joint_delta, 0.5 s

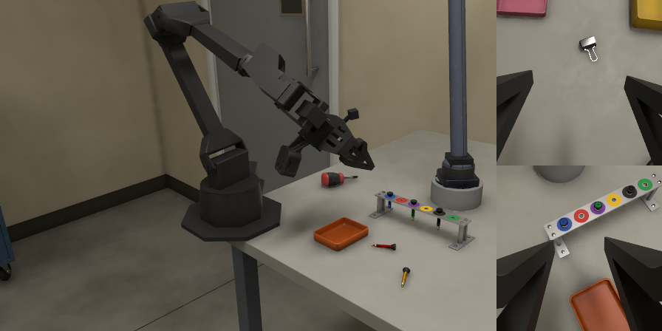R joints 53 -31 147 50 50 94, 112 -206 136, -25 64 -73, 94 34 -1, 36. L joints -41 -23 128 43 77 83, 324 524 193, 45 -48 -75, -71 -71 2, 66. Camera 986 -307 479, -92 -12 -36, -10 99 -7

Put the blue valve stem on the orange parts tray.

R575637501647452309500
